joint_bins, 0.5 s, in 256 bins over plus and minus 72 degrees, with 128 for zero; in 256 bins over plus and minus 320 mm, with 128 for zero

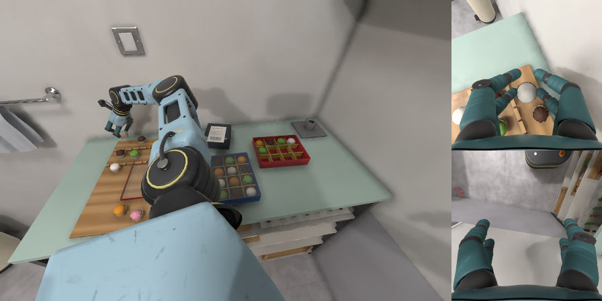R joints 111 46 -97 96 -74 97 139, 483 -204 244, 0 0 -100, 0 100 0, 112, tips 19 -66 131, 19 66 131, -19 66 131, -19 -66 131. L joints 108 78 94 55 64 43 -71, -170 823 95, -44 32 -84, 58 81 0, 18, tips 19 19 130, 19 -16 129, -19 -23 131, -19 24 131. Torso joints 676. Base. Head 70 44. Camera 80 79 560, 25 67 -70, 94 -35 0

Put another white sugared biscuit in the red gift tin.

128 128 128 128 128 128 128 255 128 128 128 128 128 128 128 128 128 128 128 128 132 74 134 186 134 116 115 42 128 128 128 128 128 128 128 128 128 128 128 128 128 128 128 128 128 128
